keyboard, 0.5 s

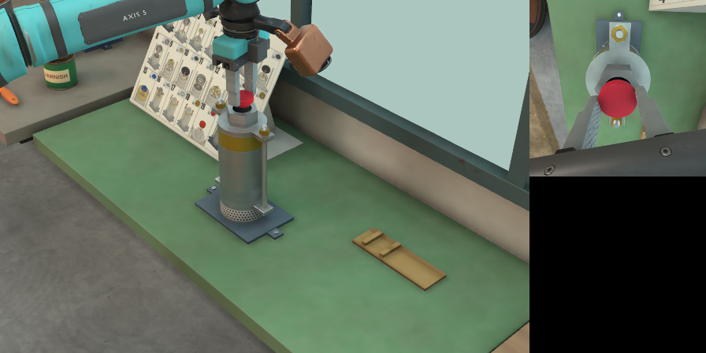R -41 708 1288, 0 100 0, 56 1 83, 40. Camera 1779, 0 57 82, 100 0 0

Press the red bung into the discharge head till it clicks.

> d1 f11 w1 x10
